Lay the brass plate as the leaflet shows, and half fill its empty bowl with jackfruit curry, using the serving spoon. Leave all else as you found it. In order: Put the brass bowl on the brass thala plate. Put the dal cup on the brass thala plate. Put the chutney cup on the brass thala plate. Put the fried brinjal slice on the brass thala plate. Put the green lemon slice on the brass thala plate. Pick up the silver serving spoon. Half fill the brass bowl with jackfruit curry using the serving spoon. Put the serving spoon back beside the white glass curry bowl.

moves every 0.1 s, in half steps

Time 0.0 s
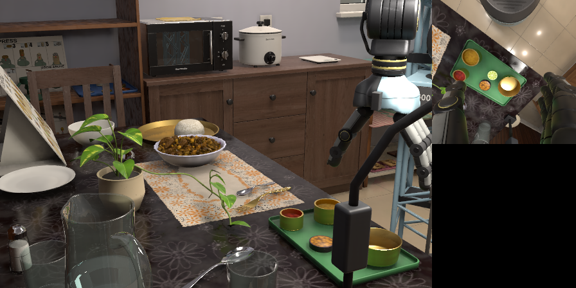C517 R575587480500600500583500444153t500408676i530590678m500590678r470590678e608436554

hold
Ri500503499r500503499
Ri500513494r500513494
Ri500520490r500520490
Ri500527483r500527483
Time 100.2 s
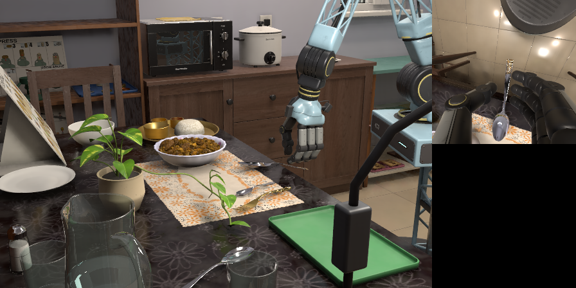C517 R554623608482597515548522415028t500474676i530524678m500524678r470524678e620460633

R523514506523506514500e491506469
R513520501524506515500e473512468
R508522500526504520500e460518458
R506526497527502521500
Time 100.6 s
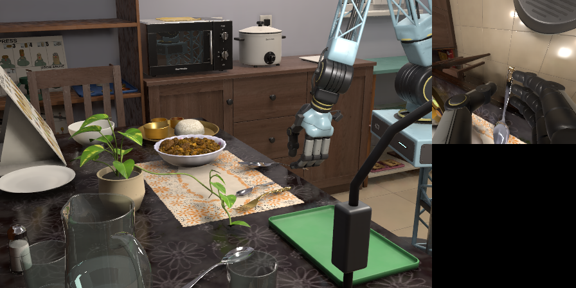C517 R557627609471590532541542419028t500473676i530525678m500525678r470525678e616462625

R503526494527504521500
R501526496533504524500e426544427
R501524496537504528500e417558410
R501518493540506528500
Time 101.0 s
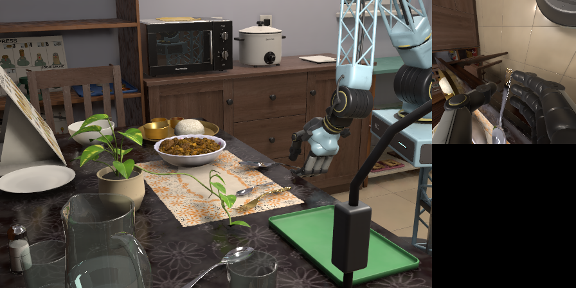C517 R557632608458574552529566431028t500473676i530525678m500525678r470525678e602470610

R501510493538506527500e430570400
R503506494538506524500e426578416
R503506497538508524500e418588427
R501508499538508524500e415598433
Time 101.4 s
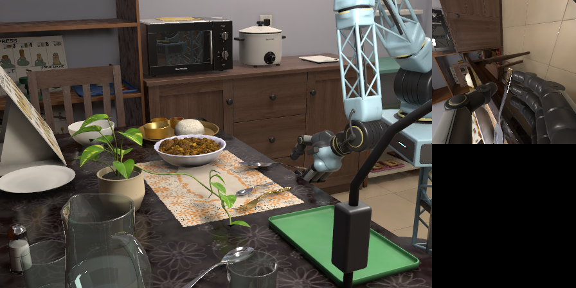C517 R557633607450549571512585449028t500473676i530525678m500525678r470525678e587486593

R501508499537506522500e415606441
R501508499535506521500e419606451
R501506499528506517500e436590465
R501504501521504513500e459566476
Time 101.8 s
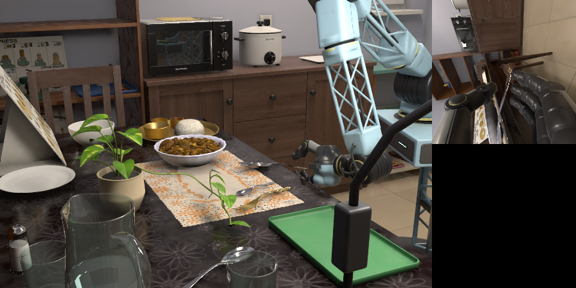C517 R557633607448526581498595469028t500473676i530525678m500525678r470525678e572505583

hold
R501502501
hold
hold
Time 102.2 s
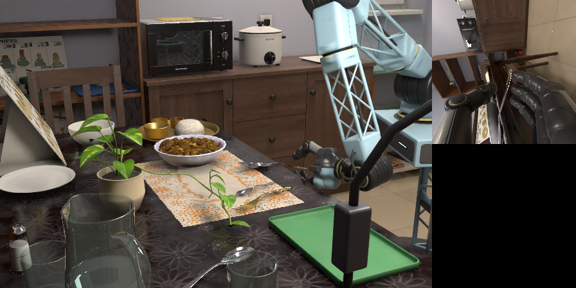C517 R557634607448523582497596472028t500473676i530525678m500525678r470525678e569509582

R500498500t500502500i500499500m500499500r500499500
R500496500t500505500i500496500m500496500r500495500
R500496500t500505500
R501496501t500505500i500496500m500495500r500495500
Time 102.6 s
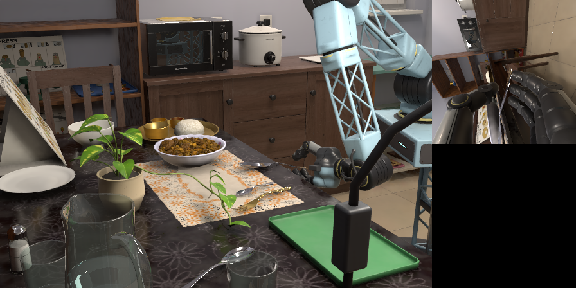C517 R557633607448523582497596472021t500478676i530522678m500521678r470520678e570509582

R501496501t500505500i500496500m500495500r500495500
R500496500t500505500i500496500m500495500r500495500
R500496500t500505500i500495500m500495500r500495500
R500494500t500505500i500495500m500495500r500495500
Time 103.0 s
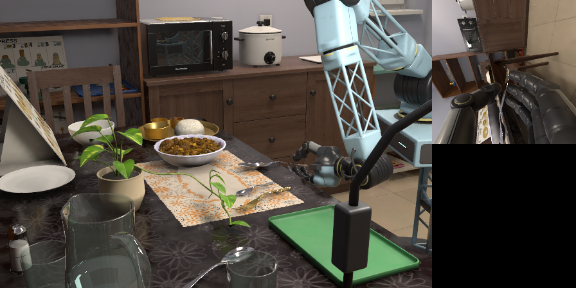C517 R557632607448523582497596472009t500483676i530517678m500515678r470515678e570508582

R500492500t500505500i500495500m500495500r500495500
R500490500t500505500i500495500m500495500r500495500
R500490500t500505500i500495500m500495500r500495500
R499492501t500505500i500495500m500495500r500496500
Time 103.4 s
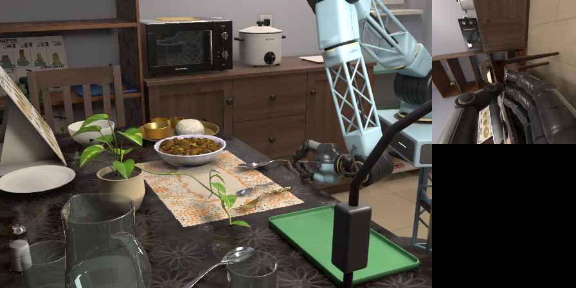C517 R557630607448523582497596472000t500488676i530512678m500511679r470509678e571506583

R499492501t500501500i500499500m500499500r500499500
R500492500t500511494i500495497m500495497r500495497
Rt500522488i500490495m500489494r500489494
R500496500t500528483i500486493m500485492r500485492
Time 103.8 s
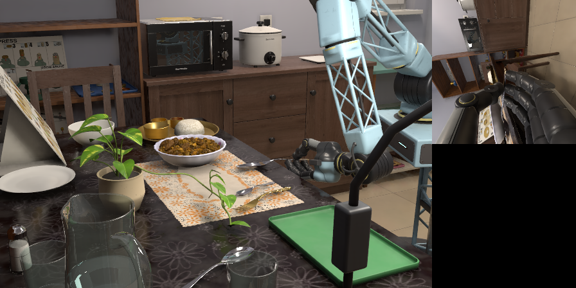C517 R557629607448523582497596472000t500490675i530510677m500510678r470509678e572505584

Ri500487494m500485493r500485493
Rt500526485r500485493
Rr500484493
R500484503503500497500
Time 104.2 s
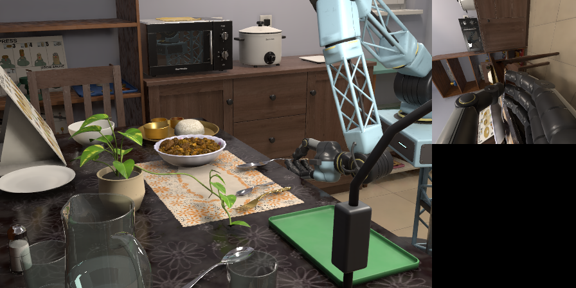C517 R557629607448523582497596472000t500490675i530509677m500509677r470509678e572505584

R497462506507498493500e511472523
R493428510513496487500e529442542
R489400514517494480500e553416558
R485384516520492477500e568406567
